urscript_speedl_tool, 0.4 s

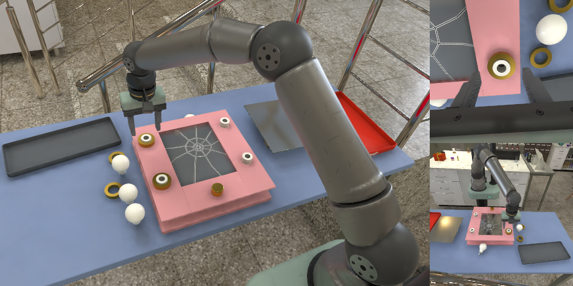R -142 645 680, 0 100 0, -92 0 -39, 59. Base. Camera 1626, 6 71 70, 100 -8 0

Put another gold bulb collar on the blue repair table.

speedl(in_tool([-0.003, -0.001, 0.088, 0.02, 0.00, 0.00]), a=5)
rq_move(118)
set_base([0.000, 0.000, 0.000])
